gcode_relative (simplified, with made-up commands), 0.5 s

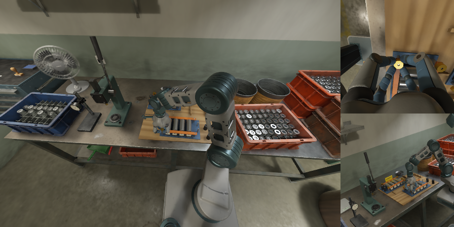R 407 254 899, 0 0 -100, 76 -65 0, 23, tips 0 -18 157, 24 0 158, 0 24 157, -18 0 157. Base. Head 4 50. Camera 16 169 1544, 64 5 -77, 8 -100 0

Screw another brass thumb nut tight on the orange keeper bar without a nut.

G91 G1 X-0.1 Y0.3 Z-0.6 A0.0 B0.1 C15.6 S26.1
M100 (thumb) 0.0 -2.0 0.4
M100 (index) 0.7 0.0 0.2
M100 (middle) 0.0 -0.8 0.2
M100 (ring) -2.0 0.0 0.3
M100 (base) 0.1 0.0 -0.1
